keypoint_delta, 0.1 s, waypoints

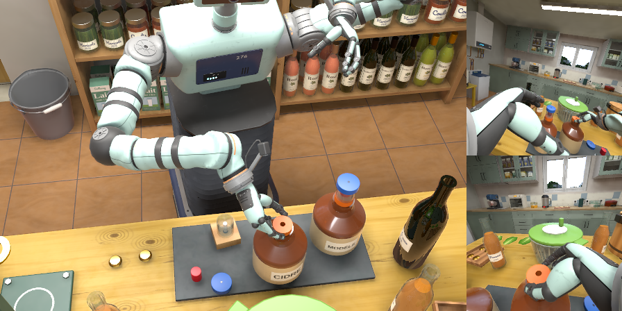R 94 909 557, 72 69 -6, -10 1 -99, 24, tips 19 14 104, 13 64 105, 5 38 53. L 209 740 878, -59 49 -64, -67 15 73, 81, tips 13 10 103, 18 -89 104, 3 -89 105. Base. Camera 1085, 0 77 63, 100 1 0

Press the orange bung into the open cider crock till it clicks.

R497485501503498509501498492t498492500i500507500m500499503 L501500500500501501500501501 B500500500
